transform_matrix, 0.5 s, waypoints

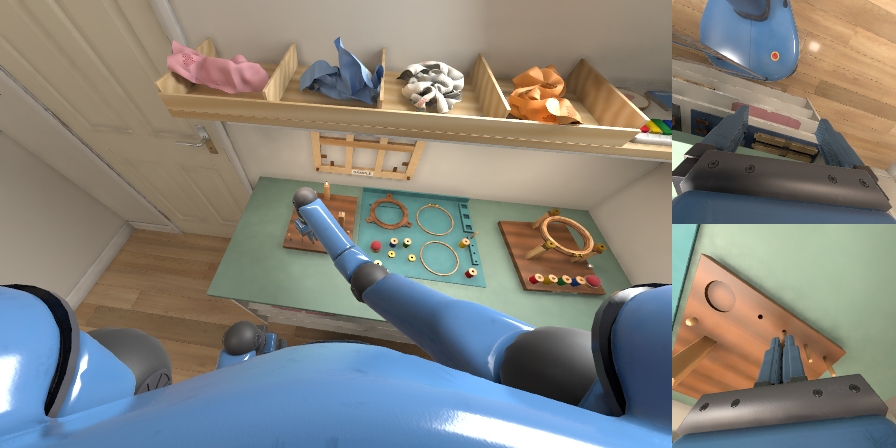R 540 92 907, 0 -1 -100, -59 80 -1, 7. L 161 212 877, 0 0 -100, 0 100 0, 94. Base. Camera 100 0 1665, 55 0 -84, 0 -100 0
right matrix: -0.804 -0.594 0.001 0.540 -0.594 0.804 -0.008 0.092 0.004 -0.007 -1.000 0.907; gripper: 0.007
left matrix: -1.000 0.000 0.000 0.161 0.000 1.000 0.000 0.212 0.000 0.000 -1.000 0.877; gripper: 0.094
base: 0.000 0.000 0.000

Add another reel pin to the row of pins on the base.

right matrix: -0.804 -0.594 0.001 0.541 -0.594 0.804 -0.008 0.092 0.004 -0.007 -1.000 0.895; gripper: 0.000
